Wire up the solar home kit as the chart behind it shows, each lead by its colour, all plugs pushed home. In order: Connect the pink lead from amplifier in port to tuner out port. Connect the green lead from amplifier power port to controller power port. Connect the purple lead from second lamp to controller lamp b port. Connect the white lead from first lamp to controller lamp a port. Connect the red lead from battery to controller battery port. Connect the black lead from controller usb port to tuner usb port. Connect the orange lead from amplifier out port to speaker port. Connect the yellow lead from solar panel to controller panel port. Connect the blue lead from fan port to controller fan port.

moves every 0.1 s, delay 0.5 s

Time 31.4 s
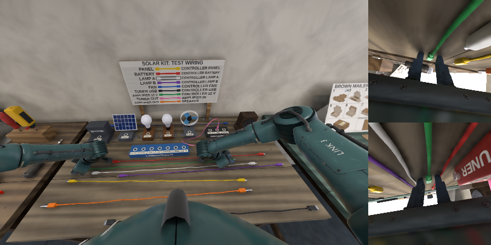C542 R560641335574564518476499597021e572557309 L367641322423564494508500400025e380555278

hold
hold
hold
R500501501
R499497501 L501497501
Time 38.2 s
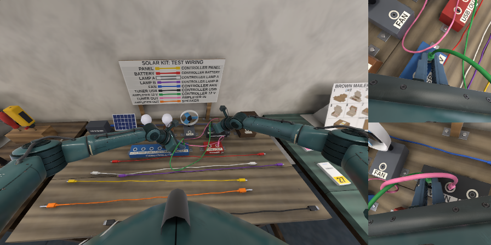C542 R540631380465576555584500554010e600563293 L497632349559576526540500408010e405571292

R501497499 L498497500
R503491497 L496492499
R506483493 L492484497
R509475489500499499500 L489477495
R512471486499498497500 L487473494499500502500
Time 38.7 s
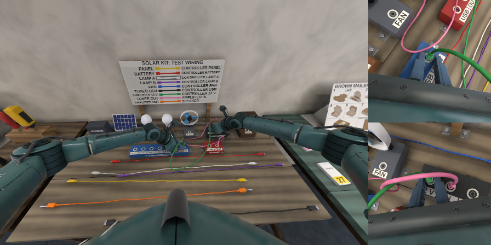C542 R540631380465577554584500554019e600563294 L497633349559577525539500408019e405571292

R514473485497496493500 L485474493498501506500
R517477485495494489506 L485476492498502510500
R519480484493492486500 L485479491497503513500
R520482484492491485500 L485480490496503515500
R521484484492491485500e503480500 L485481490496503516500e505473510
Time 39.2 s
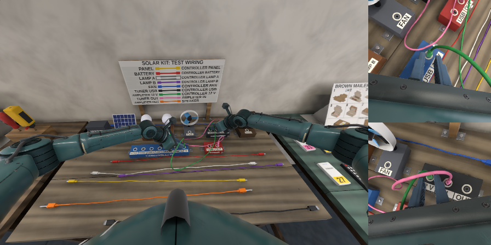C542 R542624377465577554584500555019e604559291 L494626348559577525539500408019e401568291

R521489483492491484500 L484483490496503517500
R522495482492491484500 L482488489495502517500
R523501482492492484500 L481495488495503517500
R524504481493492484500 L480501487496503516500
R524505481493491485500 L479505487496503516500
